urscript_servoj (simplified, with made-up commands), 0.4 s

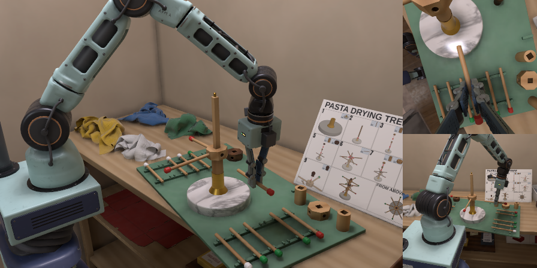R joints 22 36 -12 97 18 52 -128, 482 -229 159, 3 13 -99, 99 -10 2, 8. Torso joints 397. Base. Camera -174 -966 700, 51 77 -38, 82 -57 -5
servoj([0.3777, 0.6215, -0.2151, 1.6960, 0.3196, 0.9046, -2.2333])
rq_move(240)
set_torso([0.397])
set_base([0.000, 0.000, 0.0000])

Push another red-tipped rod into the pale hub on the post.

servoj([0.3200, 0.5159, -0.2128, 1.7824, 0.2959, 0.9235, -2.1659])
rq_move(254)
set_base([0.000, 0.000, -0.0001])
